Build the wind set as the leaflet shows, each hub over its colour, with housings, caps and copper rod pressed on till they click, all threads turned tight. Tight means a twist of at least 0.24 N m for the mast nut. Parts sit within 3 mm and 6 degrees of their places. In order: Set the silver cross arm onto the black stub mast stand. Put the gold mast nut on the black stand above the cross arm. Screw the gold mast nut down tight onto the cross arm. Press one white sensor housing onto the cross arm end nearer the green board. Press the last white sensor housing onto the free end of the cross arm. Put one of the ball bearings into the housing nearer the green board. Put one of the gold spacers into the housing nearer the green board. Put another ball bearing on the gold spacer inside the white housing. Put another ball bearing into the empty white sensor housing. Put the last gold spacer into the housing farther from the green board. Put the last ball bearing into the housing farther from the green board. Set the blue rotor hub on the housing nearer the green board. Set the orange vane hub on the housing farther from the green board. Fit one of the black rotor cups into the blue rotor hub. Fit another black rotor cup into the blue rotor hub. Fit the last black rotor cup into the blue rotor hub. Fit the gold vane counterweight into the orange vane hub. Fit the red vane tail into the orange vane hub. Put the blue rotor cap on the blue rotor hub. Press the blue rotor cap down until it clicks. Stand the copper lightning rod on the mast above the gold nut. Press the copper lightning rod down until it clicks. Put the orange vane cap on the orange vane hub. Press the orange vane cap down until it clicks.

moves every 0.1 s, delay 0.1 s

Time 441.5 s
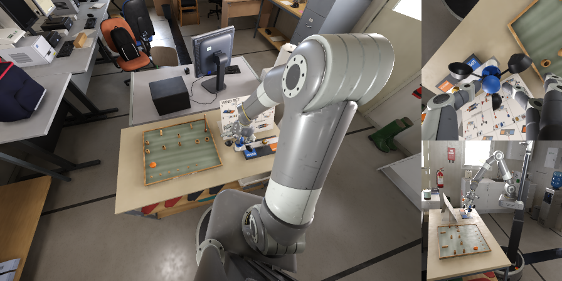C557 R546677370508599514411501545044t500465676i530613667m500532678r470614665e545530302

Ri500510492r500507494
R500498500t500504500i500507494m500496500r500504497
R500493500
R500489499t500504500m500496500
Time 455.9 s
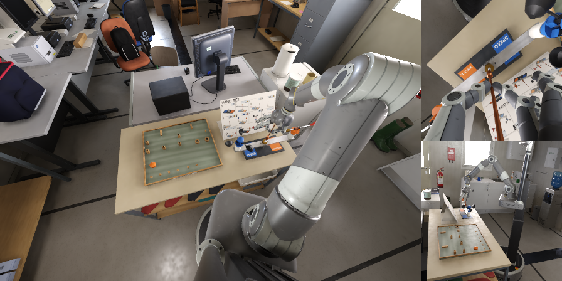C557 R596677384493600504411492545000t500487675i530594676m500510678r470599675e577542311

R500501497
R500504498
R499505499
R499504500
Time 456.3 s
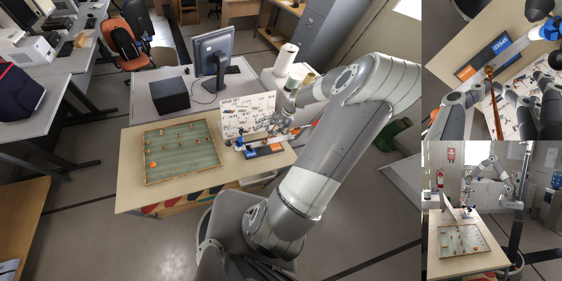C557 R595678383491599505411490545000t500487675i530594676m500510678r470599675e578542311

R500504500
R501504500
R500505500
R500505500
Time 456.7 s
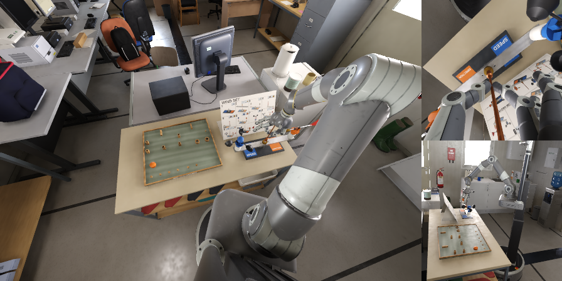C557 R595680383491600504411490545000t500487675i530594676m500510678r470599675e579543311

R500504499
hold
hold
hold
